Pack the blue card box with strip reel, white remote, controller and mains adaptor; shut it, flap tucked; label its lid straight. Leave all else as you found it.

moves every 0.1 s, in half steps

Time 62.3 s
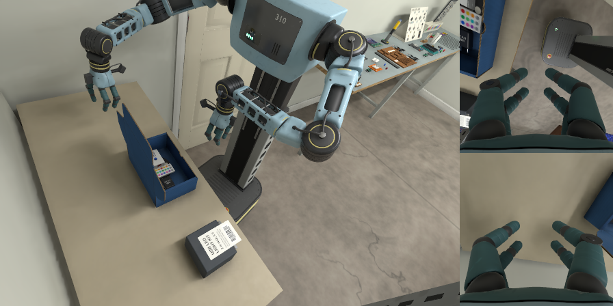C548 R419661430496599490580497440047t519468631i519532631m481532631r481468631e452603504 L524662406500600501554500584026t519521631i519479631m481479631r481521631e584602359

R518462490471442485500t500504500r500504500 L475474442504568505500
R519460489464432483500t500505500i500496500m500495500r500505500 L476472439502582506500
R522460489457426487500t500505500i500496500m500495500r500504500 L477472443504590507500
R525462486451424490500t500505500i500496500m500495500r500505500 L482474449502592509500
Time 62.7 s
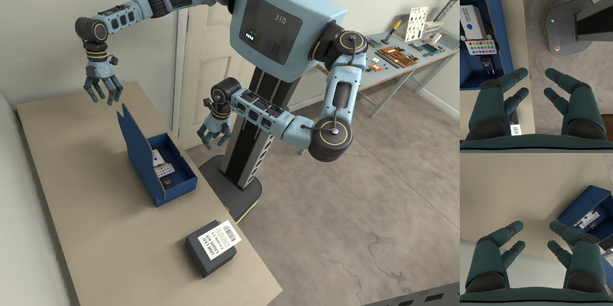C548 R423655427513595470596480480037t519473631i519527631m481526631r481473631e452600510 L519657396497600504588500547026t519521631i519479631m481479631r481521631e586595355

R527466482447426494500t500505500i500496500m500495500r500504500 L482476455502592509500
R527470476445428498500t500505500i500496500m500496500r500504500 L483478456501592510500e507466486
R530476471440432502500i500496500r500503500 L482478458501592510500e505468488
R535480464437436504500t500503499i500496499m500496499r500504499 L482480455501592510500e504470489
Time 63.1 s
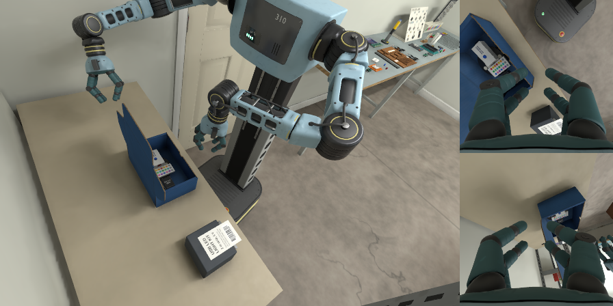C548 R428649422532580450593481530028t519479631i519523631m481522631r481478631e453601513 L515653388495600507600506492026t519521631i519479631m481479631r481521631e587589352

R538490461438442509500t500501500i500498500m500499500r500502500 L480480453499592511500
R537498460444452509500 L478480453501592513500
R533508465461468507500i500500501 L476478452499592514500
R527516471t500499500 L475478447498592515500
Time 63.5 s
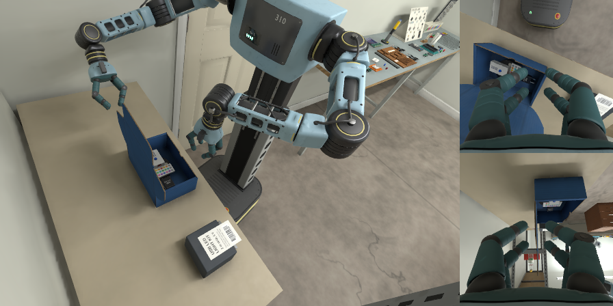C548 R434649414544565438582499557026t519479631i519521631m481521631r481479631e456607510 L511649379493599511579513440026t519521631i519479631m481479631r481521631e588585351

R517514483 L474478446498592515500
R509508492 L472478444496592517500
L470478441496592517500e486480499
L469478440495592518500e482482500
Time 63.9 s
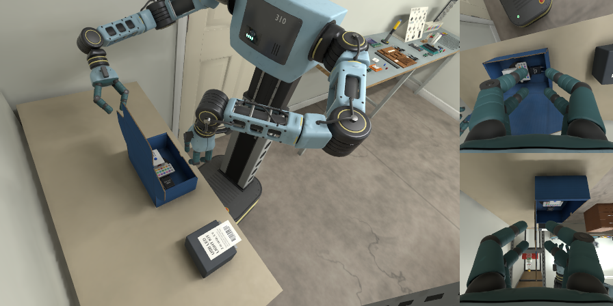C548 R435651413545564438581500558027t519479631i519522631m481521631r481479631e457609508 L505646369490598515532517407026t519521631i519479631m481479631r481521631e586583351

L466476437495592518500
L465476432493590519500
L462476429492590521500
L462476427492590521500
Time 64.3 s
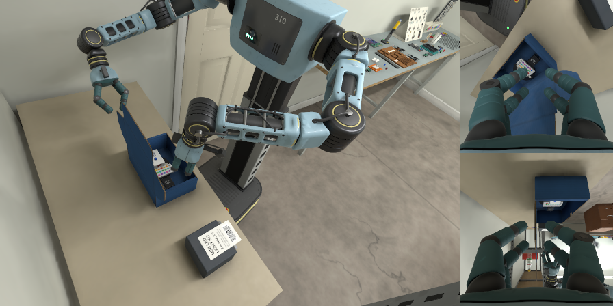C548 R435651413545564438581500558027t519479631i519522631m481521631r481479631e457608508 L498642357488598518475515404026t519521631i519479631m481479631r481521631e582581351

L458476425492590521500
L456476422490590522500
L458480428492582521500
L464488438490570519500
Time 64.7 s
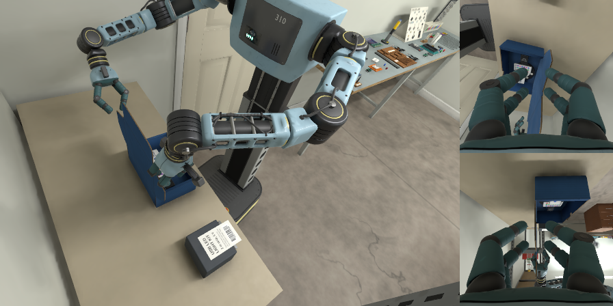C548 R435651413544564438582500558027t519479631i519522631m481521631r481479631e457608508 L489638343487597521429506430026t519521631i519479631m481479631r481521631e572580355

L477508464493546514500
L488522486495524507500
L497522500
hold
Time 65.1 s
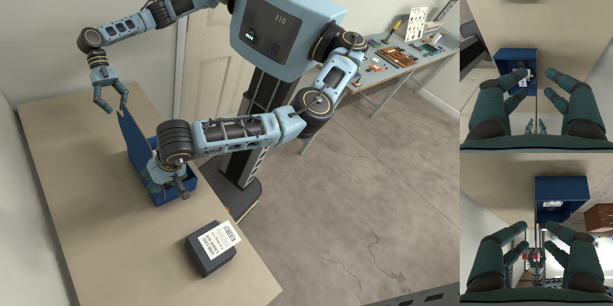C548 R435651413545564438581500558027t519479631i519522631m481521631r481479631e457608508 L487641340486597522418501442026t519521631i519479631m481479631r481521631e565580359

L504502502498500501500
L504500502
hold
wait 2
R506498500
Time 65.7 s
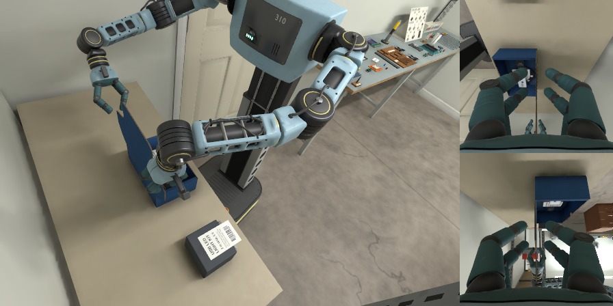C548 R435651413545564438581500558027t519479631i519522631m481521631r481479631e457608508 L487641340486597521418501442026t519521631i519479631m481479631r481521631e566581358

hold
hold
hold
R511514485 L500522506
R519530470 L495546510
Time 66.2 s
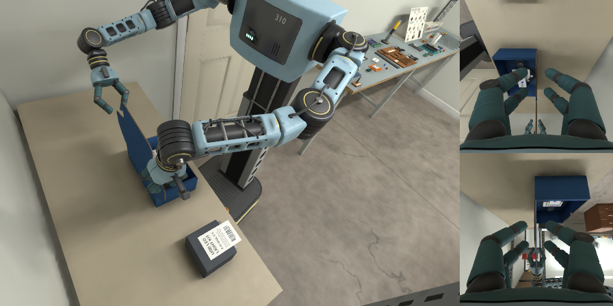C548 R436652412545564438581500558027t519479631i519522631m481521631r481479631e457609508 L486642341486597521419501442026t519521631i519479631m481479631r481521631e565581359

R527538461 L492560512
R527536463 L492554512
R520522474 L498536510
R512510489
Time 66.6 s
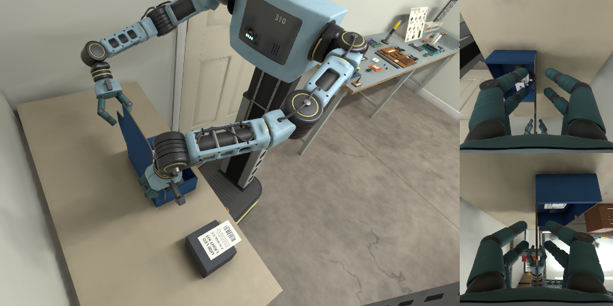C548 R439658405545564438581500558027t519479631i519522631m481521631r481479631e459612502 L485652342486597522418501442026t519521631i519479631m481479631r481521631e562585362

L504502505
Rt500505500i500495500m500496500r500504500 Lt500495500i500505500m500505500r500495500
hold
Rt500505500i500495500m500496500r500504500 Lt500495500i500506500m500505500r500495500
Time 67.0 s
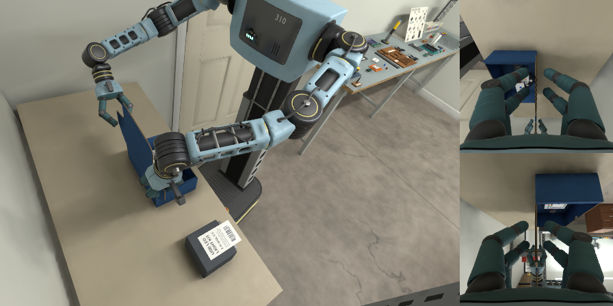C548 R440658405545564438581500558020t519482631i519519631m481519631r481481631e459613502 L485652343486597521419501442019t519518631i519482631m481482631r481518631e562586362

Rt500505500i500495500m500496500r500504500 Lt500495500i500506500m500505500r500495500
Rt500505500i500495500m500496500r500504500 Lt500495500i500506500m500505500r500495500
Rt500505500i500495500m500496500r500504500 Lt500495500i500506500m500505500r500495500
Rt500505500i500495500m500496500r500504500 Lt500495500i500506500m500505500r500495500
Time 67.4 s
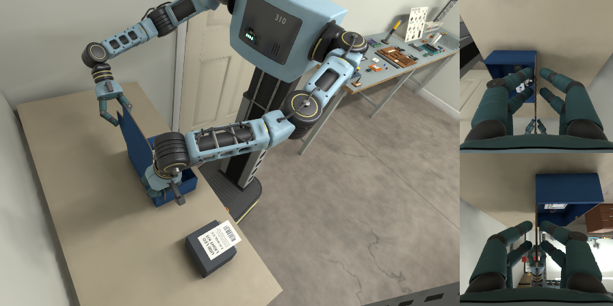C548 R440658405545564438581500558009t519488631i519513631m481514631r481486631e459613502 L485652343486597521419501442007t519512631i519488631m481487631r481513631e562586362

Rt500505500i500495500m500496500r500504500 Lt500495500i500506500m500505500r500495500
Rt500505500i500495500m500496500r500504500 Lt500495500i500506500m500505500r500495500
Rt500505500i500495500m500496500r500504500 Lt500495500i500501500m500505500r500495500
Rt499500500i500497500m500496500r500504500 Lt500497498i500506497m500504498r500496498
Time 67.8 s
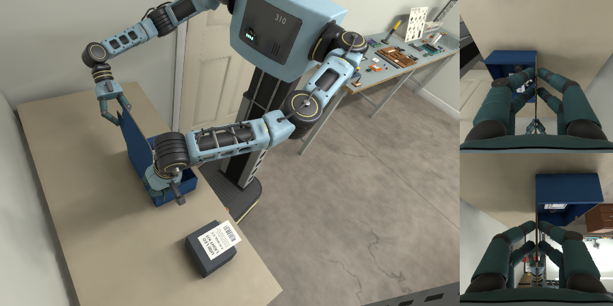C548 R440658405545564438581500558001t519492631i519509631m481511631r481490631e459613502 L485652343486597521419501442000t519508632i519492632m481491632r481508631e562585362

Ri500500499m500496500r500504500 Lt500491495i500515492m500513493r500487493
Rt500503499i500497499m500499500r500501500 Lt500486492i500524486m500521487r500480488
Rt500509496i500488495m500492496r500508496 Lt500485492i500525486m500523487r500478487
Rt500515493i500480490m500483491r500517491 Li500524486
Rt500517491i500475486m500478487r500522487
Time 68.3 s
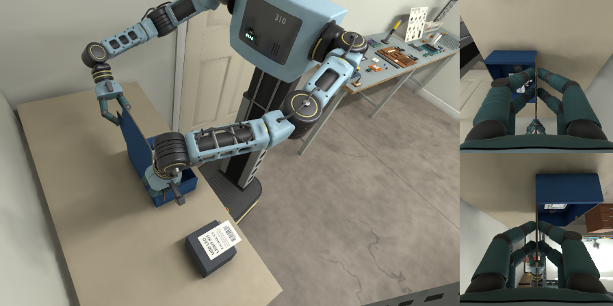C548 R440658405545564438581500558000t518493631i519508631m481508631r481493630e459613502 L485652343486597521419501442000t519506630i519493631m481493630r481507630e562586362

Rr500520488
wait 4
L506496500
hold
hold
hold
R507498505500510500500 L508498503500490500500e508494493
R509498508500520500500 L511498506500480500500
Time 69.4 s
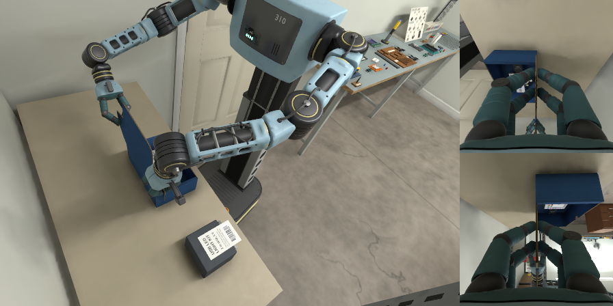C548 R440659405544564437582500557000t518494631i519507631m481507630r481494630e459613503 L485652343485597521419501441000t519506630i519493631m481493630r481507630e563585362

R515498511500532500500 L514498509500468500500
R519498513498538501500 L516496512500462500500
R523498511498544501500 L518498514501456502500
R523498511500546500500 L516498515501454502500
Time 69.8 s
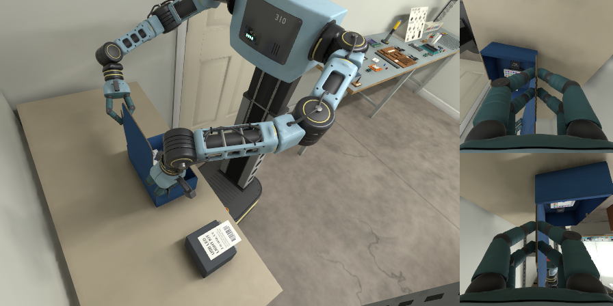C548 R442659406529564429593501538000t518494631i519507631m481507630r481494630e462612513 L486652344481597517434500425000t519507631i519494631m481493631r481506630e570585357

R526498509499546498500 L514498517501454502500
R525498507499546498500 L512498516500454500500
R527498506499546498500 L510498518500454500500e522494489
R528498502500546500500 L510498518500454500500
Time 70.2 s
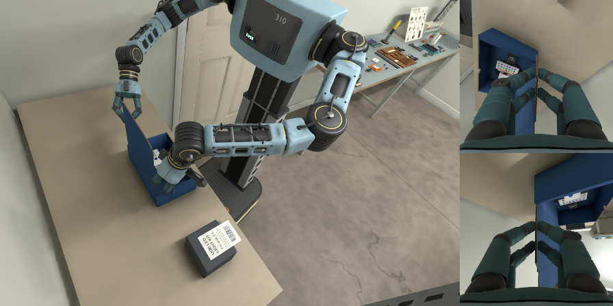C548 R445659408510564424599500514000t518494631i519507631m481507630r481494630e465611522 L488652346477597512455500411000t519507631i519494631m481493631r481506630e576585355

R530498501499546498500 L507498517501454502500
R527498498499546498500 L506498519503454500500
R526498496499546498500 L506498519501454502500
R526500496498548501500e596572482 L504498520500454500500
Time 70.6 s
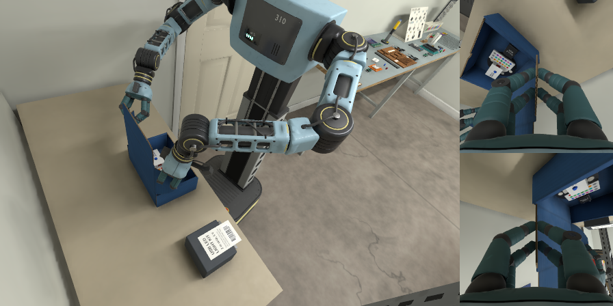C548 R450658407487564425598500482000t518494631i519507631m481507630r481494630e474618524 L489652350475597504485500401000t519507631i519494631m481493631r481506630e579585353

R527500495497548503500e609572473 L506500522500454503500
R527500495497548503500e616566465 L504500523498454504500
R529502493495546504500 L505502524498454507500
R529504493492546507500 L507502526497456508500
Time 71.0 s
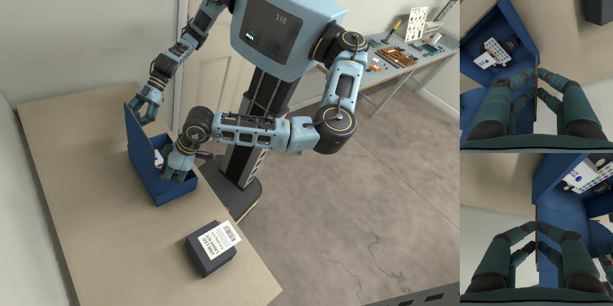C548 R454659407465563430589501455000t518494631i519507631m481507630r481494630e493629519 L490652353473596495514499401000t519507631i519494631m481493631r481506630e580585353

R529506493489546509500 L508504527495456512500
R530508495488544511500 L509506529495458515500
R531512496485542513500 L511510530493460519500
R531516496482540516500 L514512531490462522500
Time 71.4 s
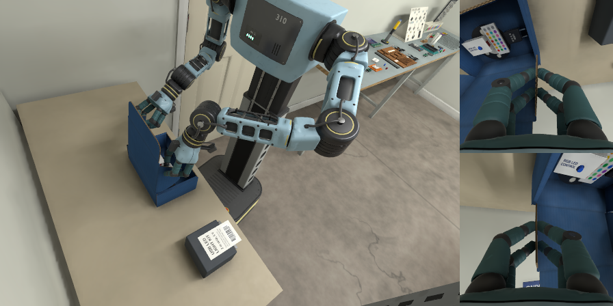C548 R457660406446556438576502435000t518494631i519507631m481507630r481494630e515634512 L491653357468594485537498407000t519507631i519494631m481493631r481506630e583587353

R531520499477536520500t501515492i499477486m499479488r499519490 L516516531488466526500
R531522502476532524500e606480463 L519520531487468530500
R531528505474526525500e565486477 L524524530485474534500
R531532505473520527500e519496491 L524528530483480536500
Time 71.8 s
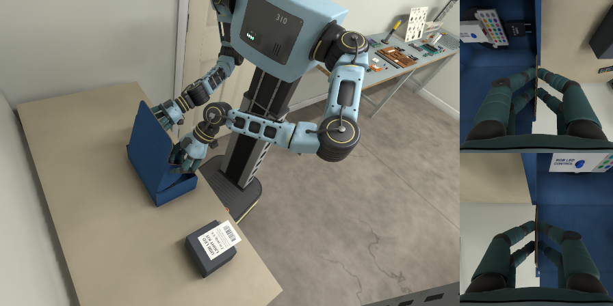C548 R462663406425538446558501419000t519493631i519507631m481507630r481494630e534631505 L494657362456584469557500418000t519507631i519494631m481493631r481506630e588592353

R527532506471514528500e480508502 L522530526481486536500
R524530506474508528500 L520530523481490533500
R517528507476504527500 L519528518481494530500
R511524506480500523500t500516492m499480488r499520488 L516524515484498524500
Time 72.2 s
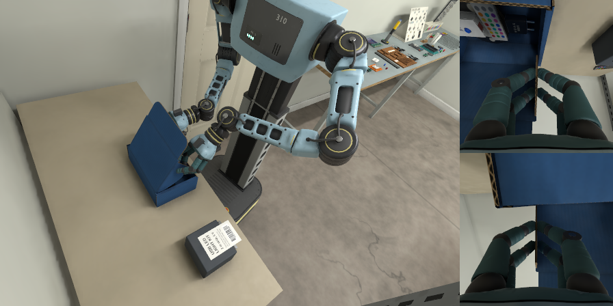C548 R466668407417516447553497415000t519494631i519507631m481507630r481493630e529633506 L498662366442569457563503422000t519507631i519494631m481493631r481506630e594600356

R507516505488500516500 L511516509490500516500
hold
L503502503
hold
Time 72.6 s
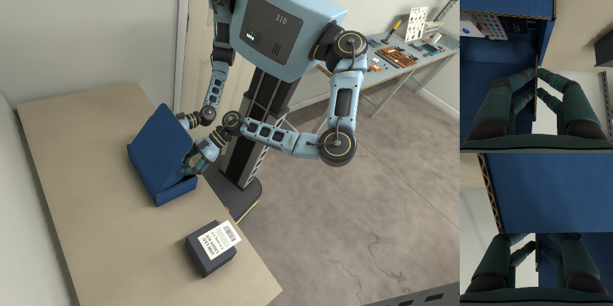C548 R467670407416507447553496416000t519494631i519507631m481507630r481493630e524634505 L499664366438563454562505422000t519507631i519494631m481493631r481506630e597603358

hold
L508496503t500492496i500512494m500512494r500489495
L516492510500498500500t500499500i500501500m500499500r500499500e505494496
L533474522t500502500i500498500m500498500r500502500
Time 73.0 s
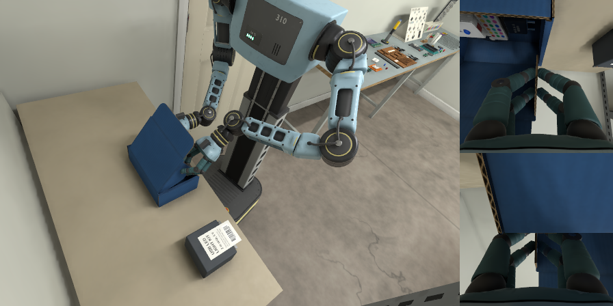C548 R467670407416507446553496416000t519494631i519507631m481507630r481493630e524634506 L501663367438563454563505422000t519508631i519493631m481491631r481507631e597603357

L543454537497502497500t500501500i500499500m500499500r500501500
L552432556491516481500t500502499i500498499m500499499r500502499
L552418569486534459500t500499499i500500499m500500499r500500499
L538410571480550443500t500512500i500487500m500488500r500512499
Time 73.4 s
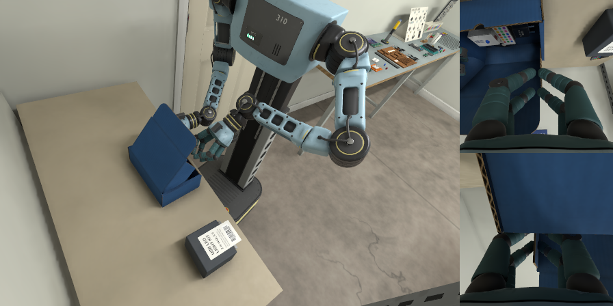C548 R467670407416507446554496416000t519493631i519506631m481507630r481494630e524634506 L510651377442570457552492415002t519510630i519491631m481490630r481509630e601598355

L517408562477562435500t500506500i500492500m500493500r500507500
L494408551480570432500t500517501i500482501m500483501r500517501
L473410539483574432500t500504500i500494500m500494500r500505500
Ri499478487m499479488r499520489 L450418528487578437500t500513500i500486500m500486500r500514500
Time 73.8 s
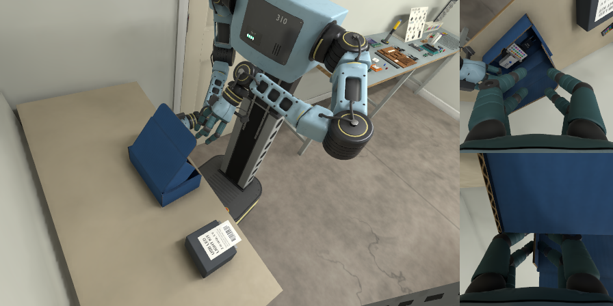C548 R467670407416507447553497416000t519493631i519506631m481507630r481494630e524634505 L509636385458585469505468405030t519523631i519477631m481477631r481522631e590585351

L428428518491580441500t500504500i500495500m500495500r500505500
L405446506497582445500t500508500i500491500m500491500r500510500
L388466500501584449500
L383488494504578456500t500504500
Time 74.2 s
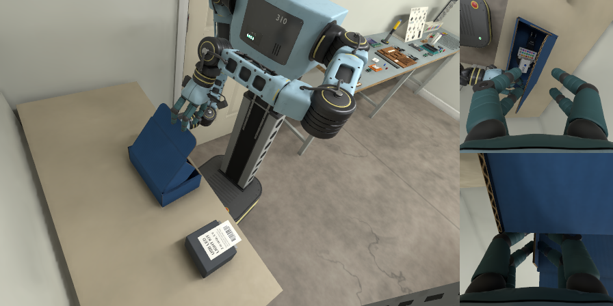C548 R467670407416507447553497415000t519493631i519506631m481507630r481494630e524634505 L492628386478596483448474419046t519531631i519469631m481469631r481531631e572573354

L390504493507570465500r500502500
L415518494507554475500
L443524499505540485500
L480528507502524493500
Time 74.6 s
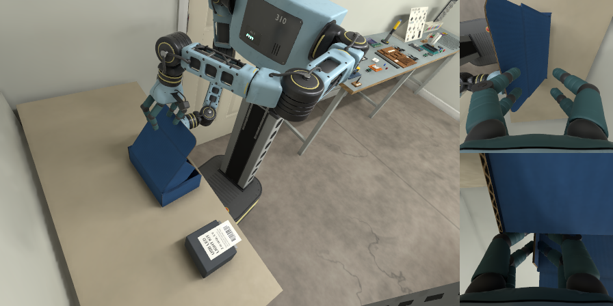C548 R467670407416507446553497416000t519493631i519506631m481507630r481494630e524634506 L478631386490599493421488439048t519532631i519468631m481468631r481532631e556573364

L508528515500512497500
L523528517
L526526517
L522526516
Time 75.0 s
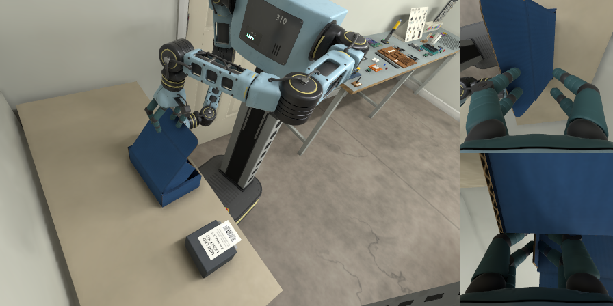C548 R467670407416507446553497416000t519493631i519506631m481507630r481494630e524634506 L481635389490599493419488442048t519532631i519468631m481469631r481532631e557576364

L519528515e510504494
L518530514e507508496
L515532511e506510498
Ri499478488m499479489r499519489 L512534508m500496501
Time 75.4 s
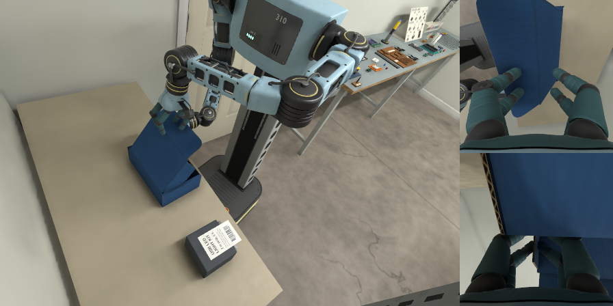C548 R467671407416507446554497416000t519493631i519506631m481507630r481494630e524634505 L484640391491599494419489442047t519532631i519469631m481470630r481532631e558577363

L510536505i500498500m500495501
L505536503i500497500m500495501
L503536500m500495501
Ri499478488m499479488r499519489 L499536498
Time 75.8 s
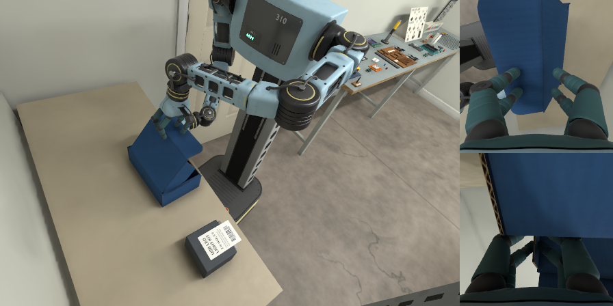C548 R467670407416507446554497416000t519493631i519506631m481507630r481494630e524634505 L484646391491599494420489442049t519532631i519467631m481468631r481532631e558580363

L497534497m500496501
L495530494497500503500m500496501
L495528494495500504500
L496520495497500505500m500500499
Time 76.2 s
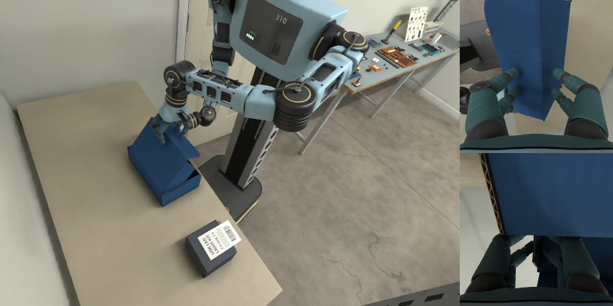C548 R467670407416507446553497416000t519493631i519506631m481507630r481494630e524634505 L483651390490599493420488442049t519532631i519467630m481465632r481532631e558582364

Li500500501m500502499
Lm500503499
L502502499498500501500m500502500
hold
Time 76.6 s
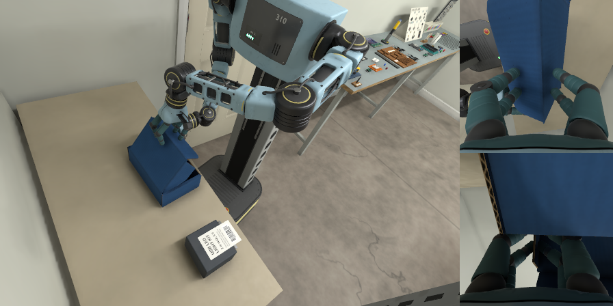C548 R467670407416507446553497416000t519493631i519506631m481507630r481494630e524634505 L483651390489599492420487442049t519532631i519467631m481467631r481532631e558582364

R501498502499498498500t500513494i499483492m499484492r499515492 L503502500498498501500
R505498503499490498500t500504499i500494498m500494498r500505498 L507504502498492501500i500500501
R511498506500484500500t500499500i500501500m500501500r500499500 L510504502498484501500
R523496517500486500500t500497500i500503500m500503500r500497500 L507506502500486500500
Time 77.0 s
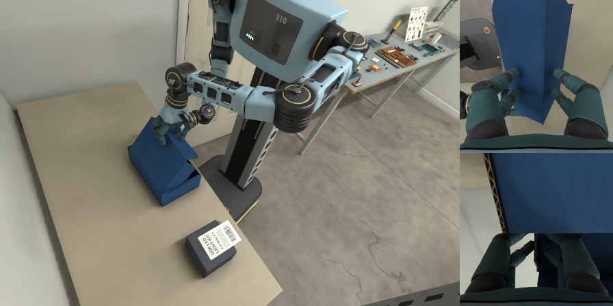C548 R467670408418507442557496418000t519492632i519507631m481508631r481492631e523634508 L484652390490599491422486439048t519532631i519468631m481467631r481532631e558583364

R535496533t500495499i500505499m500505499r500496499 L503506500
R541496549t500493499i500508499m500508500r500493499 L497512497503498497500
R536496559t500494499i500506500m500505501r500492500 L493516492506500495500
R516496563t500497500r500496501 L491522489508500491500m500502500
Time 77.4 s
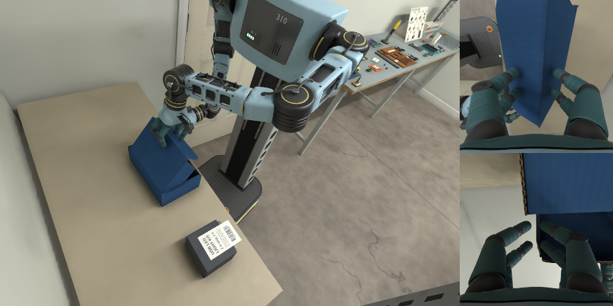C548 R474669416421507440560496420014t519484631i519514631m481515631r481485630e524631516 L484654390493600494424490436049t519532631i519467632m481466631r481532631e557584365

R493496565r500499501 L487524488511498488500
R475498559t500501500e487480546 L487524488512498487500
R471500549t500501500e485484537 L491522489509500489500i500501500m500503500
R478500530498500501500e490490522 L502522499498500501500
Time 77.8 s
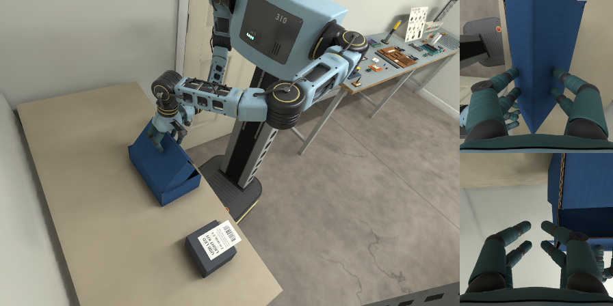C548 R470669426421507440560496420014t519485631i519515631m481515631r481485631e522628525 L482657388501600500424501435050t519532631i519466632m481466631r481532631e554586369

L512526508486500515500
L520530514479500524500i500502499m500504499
L523534517477500528500
L522532516477500528500i500503499
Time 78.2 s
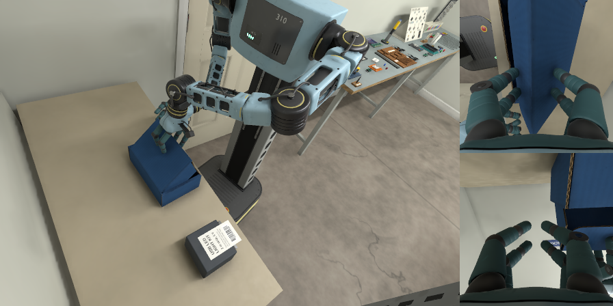C548 R470669427421507439560496420014t519485631i519515631m481515631r481485631e521627526 L484662391487598488425482436050t519533631i519467631m481467631r481533631e558587366

L516530512481500524500
L509520508488500516500
Lm500503500
hold
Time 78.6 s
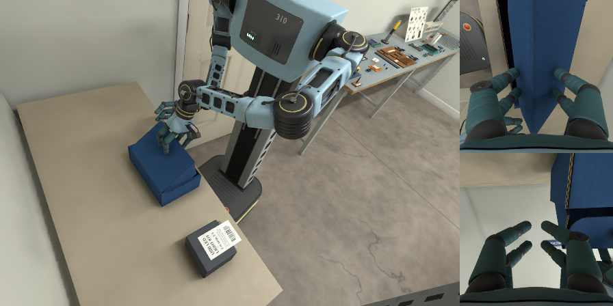C548 R470669427421507440560496420014t519485631i519515631m481515631r481485631e521627526 L486665392478596482427471438050t519533631i519467631m481467630r481533631e560589365

Li500502500
Lt500498499r500499500
Lm500503500r500498500
Lm500503501
R501500502 Lt500498500
R500500503 Lm500504501
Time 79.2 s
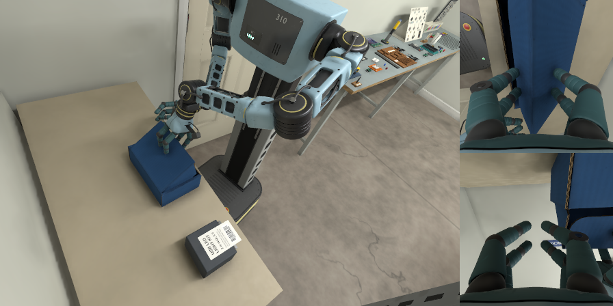C548 R470669427421507440560496420014t519485631i519515631m481515631r481485631e521627526 L486665392478596482427471438050t519533631i519467631m481467631r481533631e560589365

hold
hold
hold
L505512506491500508500i500502501e500500500
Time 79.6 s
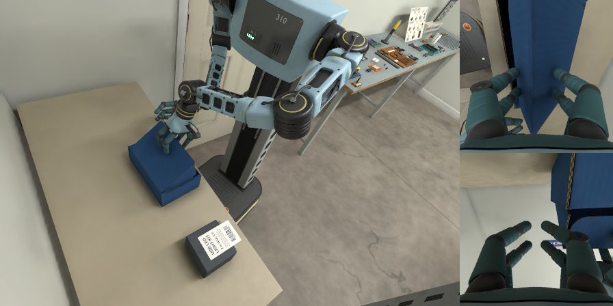C548 R470669427421507440560496420014t519485631i519515631m481515631r481485631e521627526 L486665392478596481427471438049t519533631i519467631m481468632r481533631e560589365

L509524511485502516500e501506502
L512530514480502523500
L512530511483500520500m500503499
L509524511495500507500t500498501i500502500r500498501
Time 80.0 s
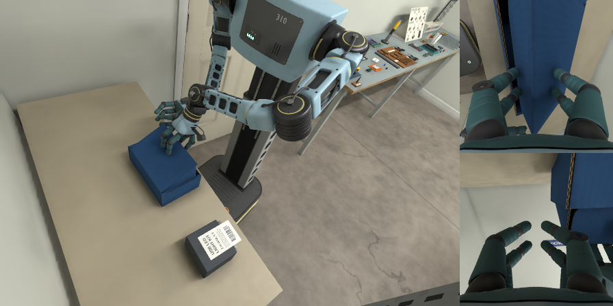C548 R470669427421507440560496420014t519485631i519515631m481515631r481485631e521627526 L488670393467590472430457442049t519533631i519467632m481468632r481533631e561590365

L508518509509500489500
L507514508518500479500r500497500
L505512506523500475500t500497500i500503499r500496500
L504510505524500473500
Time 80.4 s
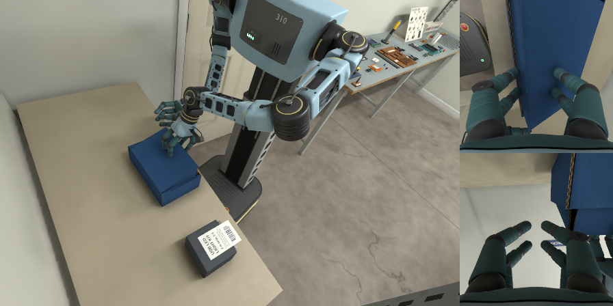C548 R470669427421507440560496420014t519485631i519515631m481515631r481485631e521627526 L489672395476595480427469439050t519533632i519467632m481468631r481534632e560591366

L504510505523500472500t500497499r500495499
L504510505523500472500t500497499
L504510505524500473500i500499500m500501500
L504512502524500473500m500499500
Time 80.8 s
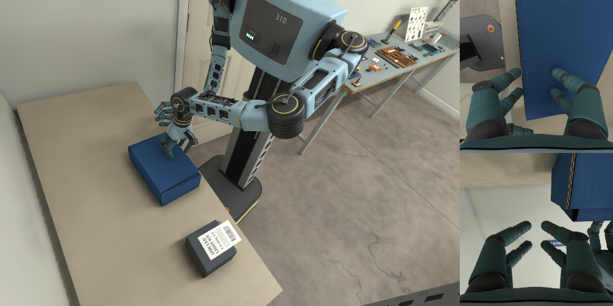C548 R469669427421507440560496420014t519485631i519515631m481515631r481485631e521627526 L490674395495600496423494436046t519531631i519469631m481470631r481532631e558593368

L503512500523500475500i500498500m500498500
L500510500515500481500
L501508502m500498500
L503506503r500499500
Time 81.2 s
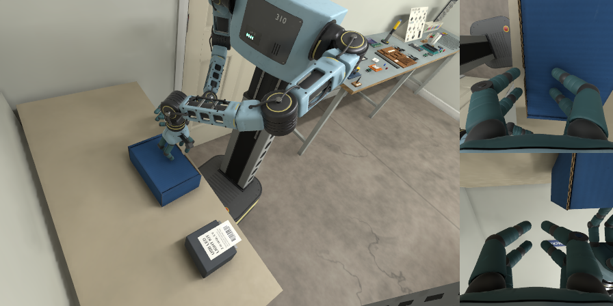C548 R469669427421507440560496420014t519485631i519515631m481515631r481485631e521627526 L490676396506600504423507436047t519531631i519468631m481468631r481530631e555595372

Lt500501500
L503502500r500500501
Lr500501500
hold
L502498499t500501500
L503476500r500502500
